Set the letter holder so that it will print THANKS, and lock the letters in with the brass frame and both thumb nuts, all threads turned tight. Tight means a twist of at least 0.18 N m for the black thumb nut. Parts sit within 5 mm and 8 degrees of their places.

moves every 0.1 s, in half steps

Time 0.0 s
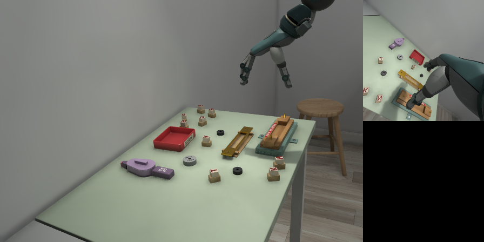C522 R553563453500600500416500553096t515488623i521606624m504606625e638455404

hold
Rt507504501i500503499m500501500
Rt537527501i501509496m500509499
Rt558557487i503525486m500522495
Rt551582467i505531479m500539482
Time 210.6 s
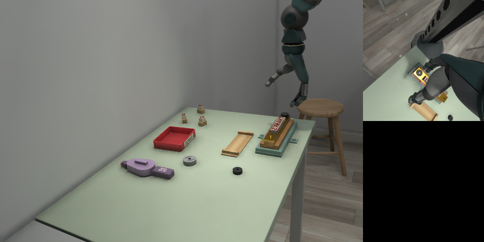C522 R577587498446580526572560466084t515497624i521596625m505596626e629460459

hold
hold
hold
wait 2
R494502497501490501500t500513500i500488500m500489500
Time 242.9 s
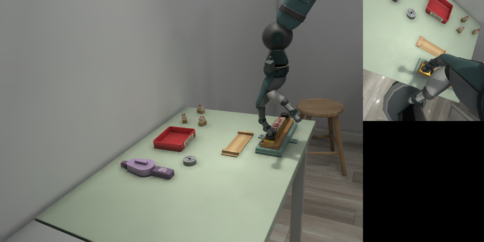C522 R564594452536581453450559563083t515497624i521595626m505596626e615465447

R476510488497614497500
R473510493498614496500m499504499
R473510499498616496500
R473510505499616499500
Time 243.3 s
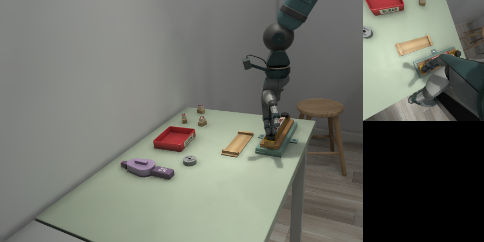C522 R557594451491580441511560579083t515497624i521595626m504597625e615465446

R475510509499616499500i503514497
R478510515499616499500
R481510520499616499500i503514496m500502500
R485512524499616499500
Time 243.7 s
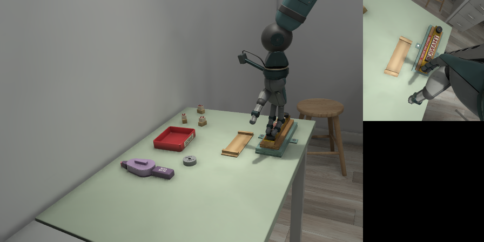C522 R552594455450580466565560546083t515497624i521595626m504597625e614465445

R489512526499612499500i502515496
R493510521500594500500
R498510517500570500500m500502501
R500510511500538500500m500501501
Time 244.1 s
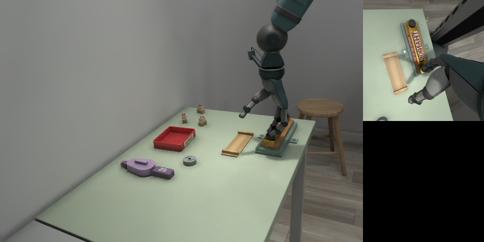C522 R550594460440580499580560501084t515497624i522596625m504597625e612466445

R502510504500516500500
Rm500501500
R501512501
R501510501
R501504501m500501500
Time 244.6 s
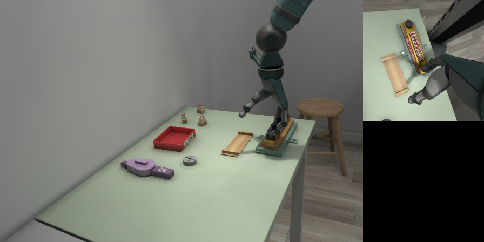C522 R550594460441581501581559499084t515497624i522596625m504597626e612466445

R503496500500496503500i501514497m499500500
R503496494500472503500i501512497m500499500
R503498489500444503500i500508498
R505502483499416501500i500504499
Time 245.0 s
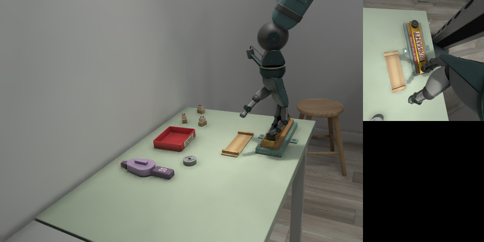C522 R550593458441580489579560515089t515497624i522605624m504597625e614465445

R508502480500396500500i500501499
R512502481499388501500i501498500
R514502483500386503500i501496500
R518502484500386503500i501495501
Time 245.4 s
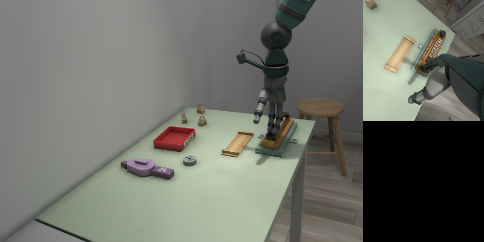C522 R554593453465580451546560565088t515497624i521604623m504597625e615464445

R522500488500386500500i500494501
R524500495500386500500i500495502
R524500498500388500500i499496501
R524500504500388500500
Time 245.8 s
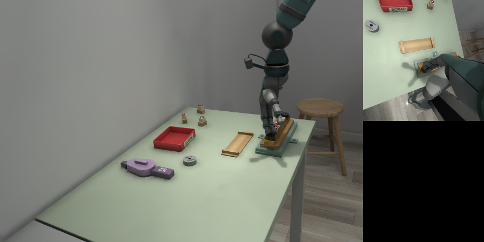C522 R559593451506580440492560579085t515497624i522598625m504597625e615464447

R523500508500386500500
R521500512500386500500
R520500517500386500500
R516500521500386500500
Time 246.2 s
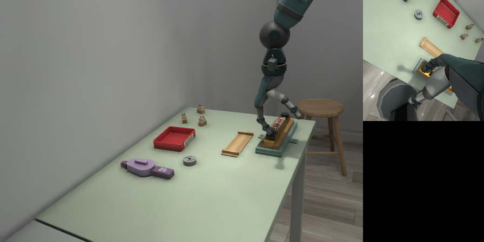C522 R566593454551580468432560542084t515497624i521596625m504597626e615465447

R510500524500384500500
R503500525500384500500
R498500526500382500500
R493500524500382500500
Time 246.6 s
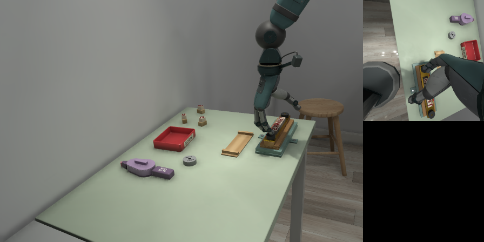C522 R568593461558580517423560478084t515497624i521596625m504597626e613466448

R491500524500382500500
R485500522500382500500
R481500517500382500500
R478500512500382500500
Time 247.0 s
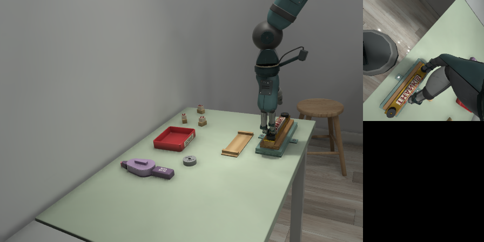C522 R563593467526580554466560428084t515497624i521596625m504597625e612466447

R476500508500380500500
R475500501500380500500
R473500496500380500500
R476500491500382500500
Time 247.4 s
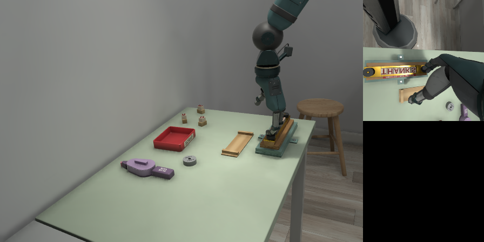C522 R556593468475580555532560427084t515497624i521596625m504597626e612466446

R479500488500386500500
R484502485500402500500
R488504486500426500500
R493510493500458500500
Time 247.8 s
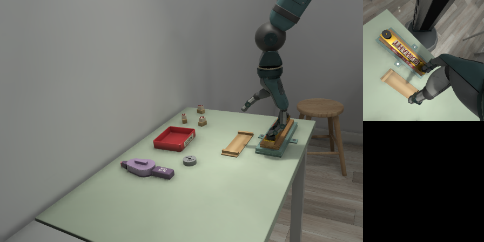C522 R551593464446580526572560465084t515497624i521596625m504597626e612466445

R499514501500490500500
R503512508500532500500
R507510515500566500500i501502500
R513508518501594501500
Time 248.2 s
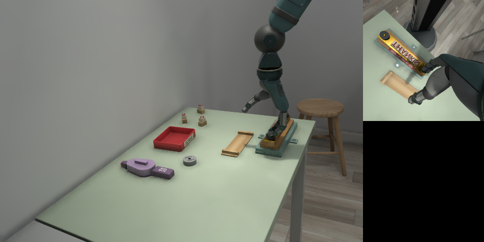C522 R552594465452580534566559454081t515497624i520592626m504595625e611467446

R519508518501610501500i502505500
R526508514501620501500i502506500
R527508509501622501500i502507499m500502500
R528508502501622501500
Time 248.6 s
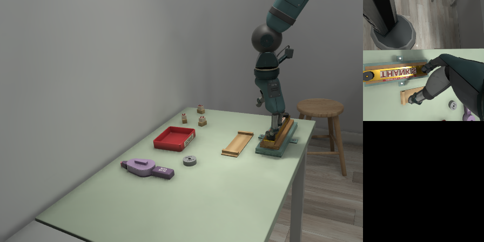C522 R558594468492580559512560421081t515497624i520592626m504595625e611467447

R530508498501622501500i503509498m500503500
R528508491500620500500i503510498
R525508485500620500500
R522510480500622500500i502510498
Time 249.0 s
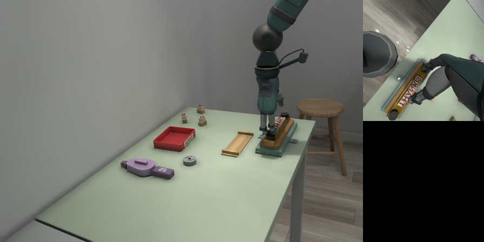C522 R565594466539580546448560439082t515497624i521593626m505596625e612467448

R518510476500622500500i502511498m500503501
R512508473499620499500
R505508472499618499500i503512498
R499508472497616497500i503512498m499503501
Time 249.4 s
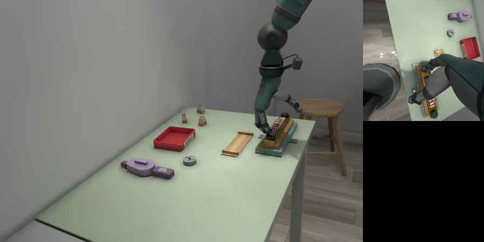C522 R568594459559581501419559499082t515497624i521593626m505595625e613466448

R492510473498618496500i503513498
R487510476498618496500m499503500
R483510478497616497500m499504500
R480510483499614499500i502514497
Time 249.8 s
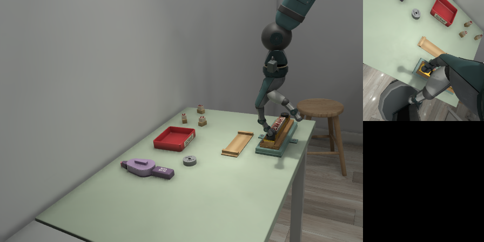C522 R565594453540581457444559558082t515497624i521594626m504595626e614465447

R477510486497614497500i503514496
R473512493498614496500
R472512498498614496500i503514496
R472512503499614499500m499504499
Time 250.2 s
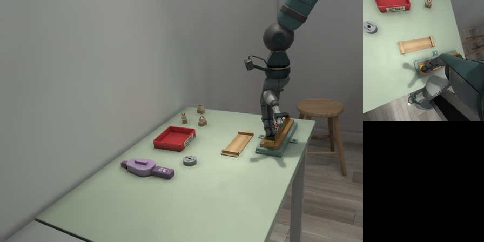C522 R558594451497580440503560580083t515497624i521594626m504596626e614465446

R475512509499616499500i503515496
R478512515499616499500
R479512519499616499500
R484510523499616499500
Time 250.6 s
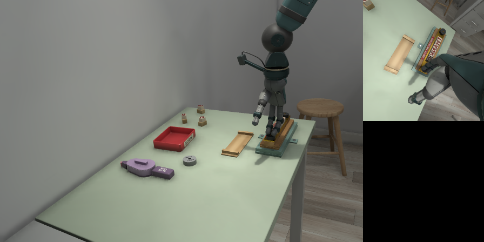C522 R553594453458580457555560558083t515497624i521594625m504596625e614465445

R489510526499612499500i503516496m500503500
R495512523500594500500
R499512518500570500500m500502501
R500512511500538500500
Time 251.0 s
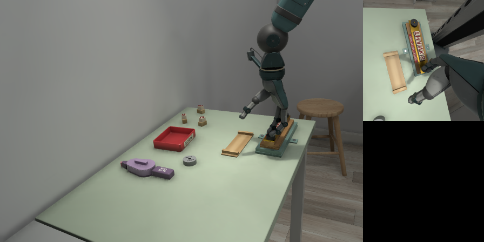C522 R550594460440580497580560504084t515497624i521595625m504597625e612466445

hold
R500512503500504503500m500502500
Ri502515497
hold
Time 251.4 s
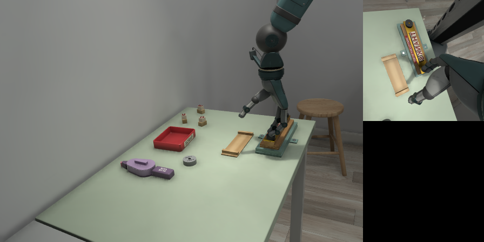C522 R550594460440580501580560499084t515497624i521596625m504597625e612466445

R501510501
R501506501
R503498500500496503500m500499500
R501498496500474503500m500498500
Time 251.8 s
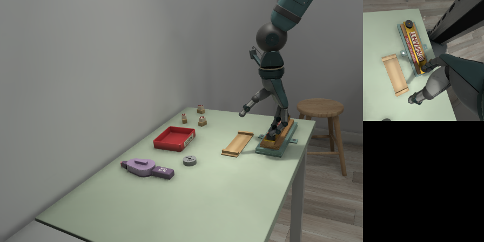C522 R550593460440580500580560500088t515497624i522601625m504598625e613466445

R501500490500448500500i501508497
R504502484500420500500i501504498
R508502480500400503500i501501499
R511502480500390503500i501498500
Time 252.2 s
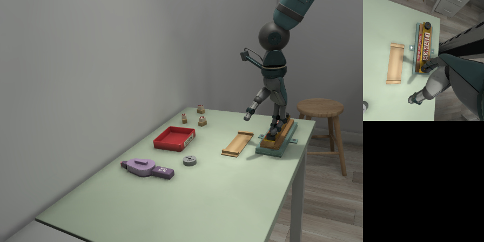C522 R551593456448580470570560540089t515497624i522606623m504597625e614465445

R514502483500388503500i501496500
R518502484500388500500i499493501
R521500487500390500500i499492502
R522500491500390500500i499490503
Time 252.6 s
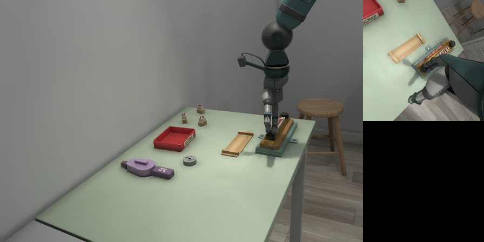C522 R557593451485580442520560577089t515497624i522606622m504597625e615464446

R523500497500390500500i500488503
R523500500500388500500i500486503
R524502504500388500500i500485503
R521502509500388500500i500495501
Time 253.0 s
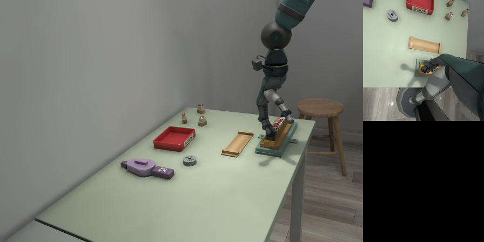C522 R563593452531580449459560568082t515497624i521593625m504597625e615465447

R519500515500388500500i500502500
R515500520500388500500i500504500
R512500522500388500500
R506500525500386500500
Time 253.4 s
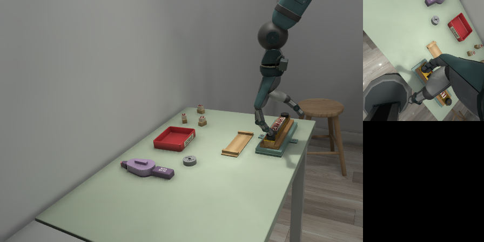C522 R567593457559580487422560517084t515497624i521595626m504597625e614466448

R502500527500386500500
R498500526500386500500
R492500523500384500500
R486500520500382500500
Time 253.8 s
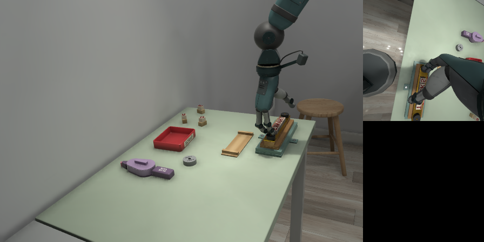C522 R567593463553580529430560461084t515497624i521596626m504597625e612466448

R482500519500382500500
R479500513500384500500
R476500510500384500500
R476500505500382500500
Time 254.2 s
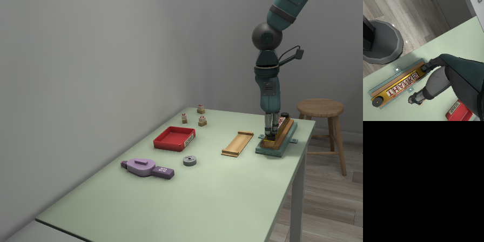C522 R561593468507580560491560421084t515497624i521596626m504597625e612467447

R475500501500382500500
R476500493500382500500
R477500489500386500500
R481500485500394500500
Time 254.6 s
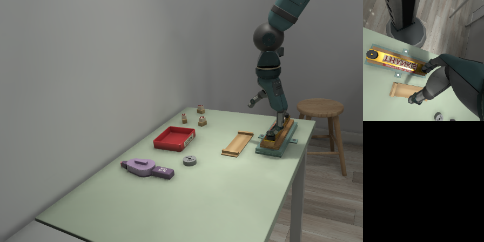C522 R554594467460580545553560440084t515497624i521596626m504597625e612466446

R484500485500406500500
R490508490500440500500
R497516497
R502514504500512500500
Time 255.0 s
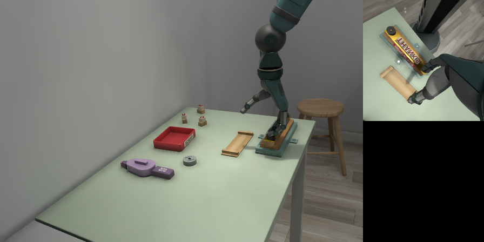C522 R551594463445580523574560469082t515497624i521593626m504596625e612466445

R503510508500538500500i500503499
R507508515501572501500i500505499
R516508518501600501500i500507499
R520508517501614501500
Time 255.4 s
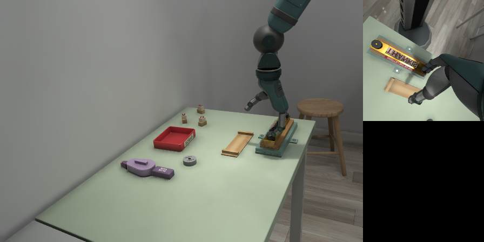C522 R554595466461580545553560440081t515497624i520592626m504595625e611467446

R524508512501618501500i501508499m501502501
R527508507501620501500i501509499m501503501
R530508501501620501500i501509498
R528510494501620501500i501510498
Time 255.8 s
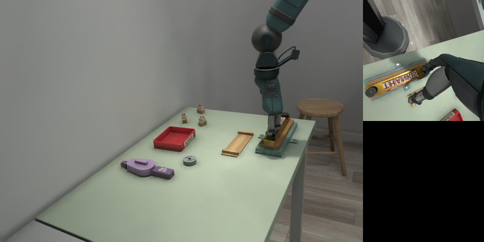C522 R561595468507580560491560421081t515497624i521592626m504595625e611467447

R527510490500620500500i501510498
R524508484500620500500i501511498
R519508480500620500500m500504500
R514510477500618500500i501512498
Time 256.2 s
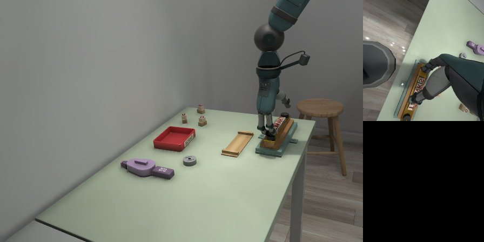C522 R567595464549580535434560454082t515497624i521593626m504595625e612467448

R511510474499618499500i501512497
R504508473499618499500i501513497
R501510473497612497500i501514497
R497510477498592496500
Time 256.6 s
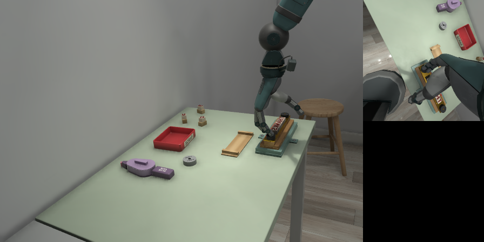C522 R568595457557581488421558517084t515497624i522595625m503597625e614466448

R497510483498568496500
R500510489498538496500i500512497
Rm502500502
R503510497498504496500i500512497
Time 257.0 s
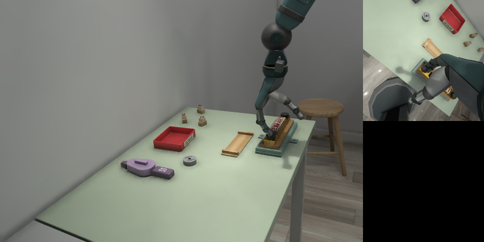C522 R567594455551581471429558540084t515497624i521596625m504597625e614465448

hold
Rm501501500
Rm501501500
R500504500
R499496501498498496500m501500500
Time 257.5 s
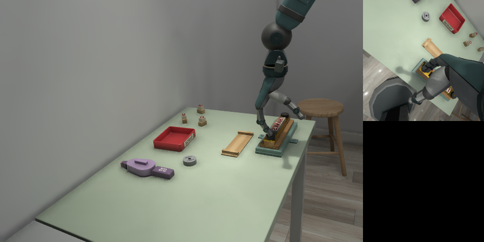C522 R567594454551581471429559540085t515497624i521597625m505597626e614465448

R500496506498478496500
R503496511500452497500m499499500
R506500517500422497500i500503499
R506500523500400497500i500501500
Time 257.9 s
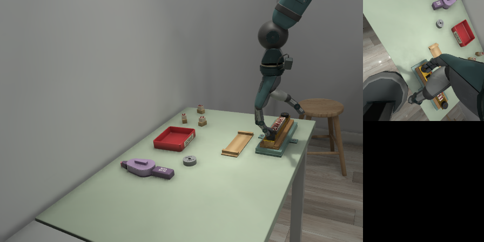C522 R568593458559580494420560508089t515497624i520606623m504596626e614465448

R503502525501390499500i501497501
R498502526500388500500i501495501
R493502524500388500500i501494501
R488502524500386497500i500494501
